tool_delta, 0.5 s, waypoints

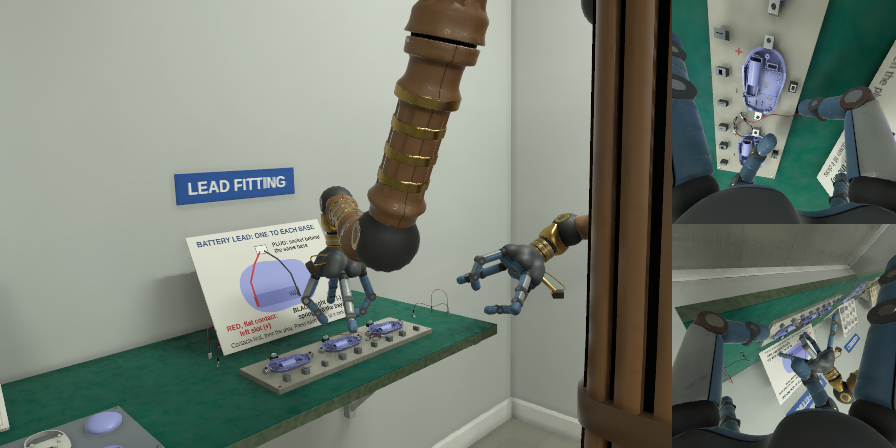R 339 361 1260, -83 54 -15, -53 -84 -10, 49, tips 0 -40 172, 146 0 158, 0 29 163, -146 0 158. L -4 395 1237, 0 100 -5, -98 -1 -17, 49, tips 0 40 172, 146 0 157, 0 -28 163, -146 0 157. Base. Camera 1302, -1 13 99, 100 4 0

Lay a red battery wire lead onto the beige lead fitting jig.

R500500500500500500473t500514491i500500500m500487499r500500500 L495494520501499503474t500485491i500500500m500512500r500500500 B500500500
